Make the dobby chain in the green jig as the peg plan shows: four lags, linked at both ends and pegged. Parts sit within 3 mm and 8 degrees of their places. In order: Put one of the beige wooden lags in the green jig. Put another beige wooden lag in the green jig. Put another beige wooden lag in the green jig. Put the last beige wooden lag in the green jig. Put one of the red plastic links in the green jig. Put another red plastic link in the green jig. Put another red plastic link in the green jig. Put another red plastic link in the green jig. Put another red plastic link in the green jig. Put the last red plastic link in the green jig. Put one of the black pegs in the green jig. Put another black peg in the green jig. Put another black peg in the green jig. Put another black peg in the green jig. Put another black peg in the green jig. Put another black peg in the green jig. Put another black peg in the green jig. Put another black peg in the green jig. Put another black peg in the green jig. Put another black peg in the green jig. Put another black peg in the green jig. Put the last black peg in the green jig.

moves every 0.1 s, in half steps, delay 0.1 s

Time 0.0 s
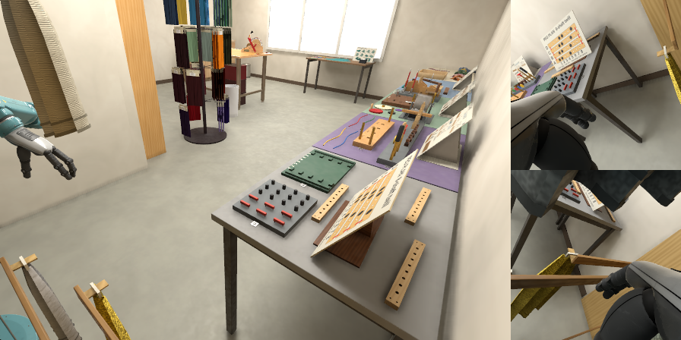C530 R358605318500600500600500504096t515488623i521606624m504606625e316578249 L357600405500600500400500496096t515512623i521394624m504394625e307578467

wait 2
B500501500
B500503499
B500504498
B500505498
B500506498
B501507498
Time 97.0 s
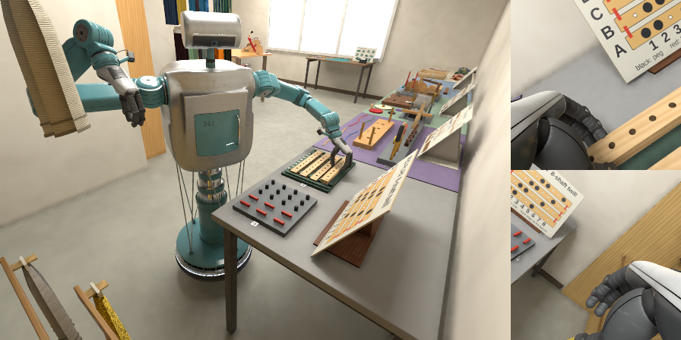C530 R420560417500600500572500430033t515523624i524571625m506570625e347557442 L605640504486597481422501563027t515476624i524434625m506435625e565583595

hold
hold
L498504500
L498508498
L500510498
L500510498
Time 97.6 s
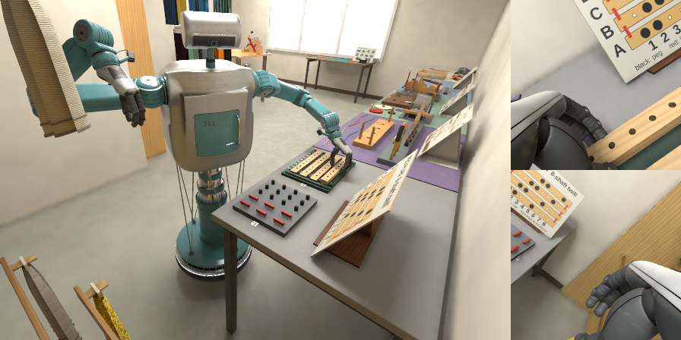C530 R421560417500600500572500430033t515523624i524571625m506570625e347557442 L605642504486597481422501563027t515476624i524434625m506435625e565583595

L500512500t502482496i499505499m500509496
L500512502
L500512500
L500512500
L500508500
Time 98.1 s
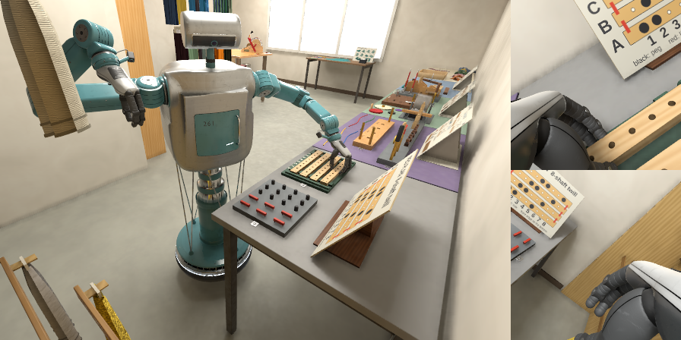C530 R420560417500600500572500430033t515523624i524571625m506570625e347557442 L604645504486597481422501563027t515476624i524434625m506435625e566584595

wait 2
Lt501488497i499503499m500506498
Lt500496500i500501500m500502500
Lt500501500i500499500m500499500
Lt500501500i500499500m500499500
Lt500501500i500498500m500498500
Lt500501500i500498500m500498500
hold
L502498498m500498500
L502490498
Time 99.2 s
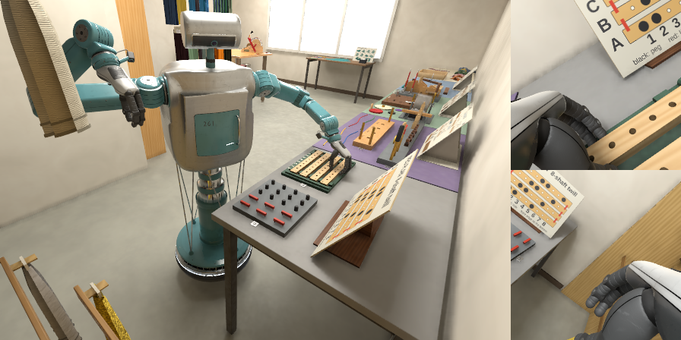C530 R420560417500600500572500430033t515523624i524571625m506570625e347557442 L604645504486597481422501563032t515479625i524431625m506432625e565584595

L502472498
L500454498
L500448500i500499500
L500454500t500498500i500498500m500499500
L500474500
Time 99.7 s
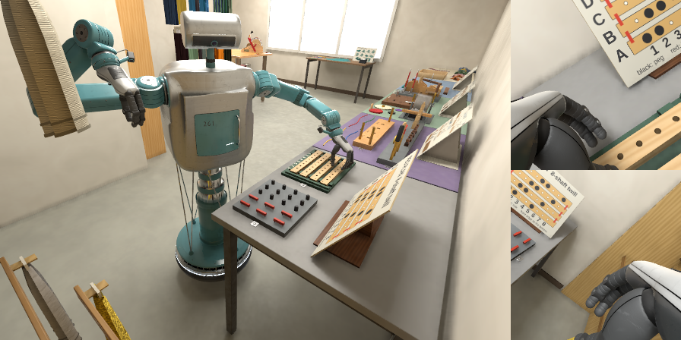C530 R420560417500600500572500430033t515523624i524571625m506570625e347557442 L605636503486597481422501563034t515480625i524431625m506431625e565583596

L500492500t500498500
Le502494500
L500500500m500499501
hold
R500498500 L500498500
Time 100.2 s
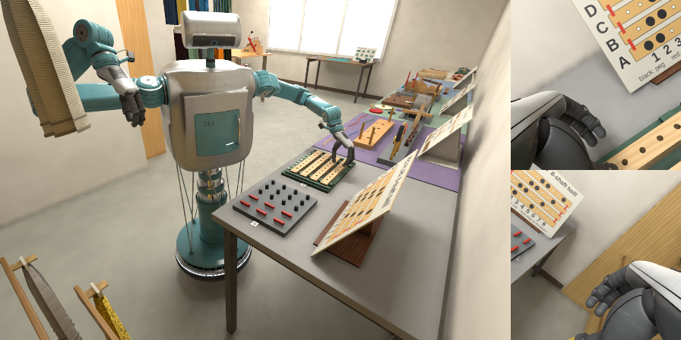C530 R421560417500600500572500430033t515523624i524571625m506570625e347557443 L605633503486597481422501563033t516478625i524429625m506430625e565582596

R500488502e505496497 L500488500e492512501
R500472502e507484493 L500472500e484516497
R500456502e509472494 L500456500498500500500e485504495
R500446502e517468487 L498446502e487492494
R500442500e522468482 L498444502e489488494
